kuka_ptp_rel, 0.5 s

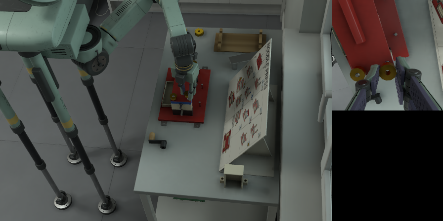R joints -54 110 74 121 65 93 -142, 601 -77 153, 0 0 -100, 95 -31 0, 24. Torso joints 619. Base. Camera 840 -1179 1560, -17 57 -80, 98 15 -11

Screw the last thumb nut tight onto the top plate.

PTP_REL {A1 -0.88, A2 2.84, A3 2.94, A4 0.81, A5 -0.88, A6 -4.14, A7 -17.65}
GRIP(15.3)
